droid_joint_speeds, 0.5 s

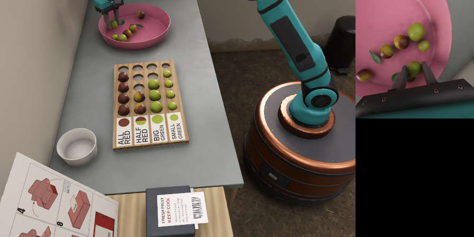R joints 12 35 62 0 83 30, 973 -193 52, 0 0 -100, 67 74 0, 37. Camera 703 901 721, -1 -64 -77, -100 1 0

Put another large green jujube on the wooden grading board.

[-0.18, -0.28, 0.35, 0.00, -0.07, 0.18, 0.68]
